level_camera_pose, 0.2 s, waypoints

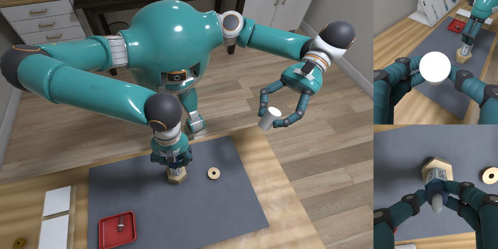R -47 527 219, 0 100 -1, 99 0 12, 19, tips 0 -18 145, 12 18 146, -12 17 146. L 202 400 282, -61 51 -60, -70 0 72, 25, tips 0 22 145, 12 -20 146, -12 -21 146. Base. Camera 1496, -1 84 55, 100 1 0
R488632305500600499599500512019t500500500i500500500m500500500 L551600320439551440430500572025t500500500i500500500m500500500 B500500500

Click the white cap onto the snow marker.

R488632304501600500594500535024t500497500i500504500m500503500 L551600320439551440430500572010t500476490i500521491m500519493
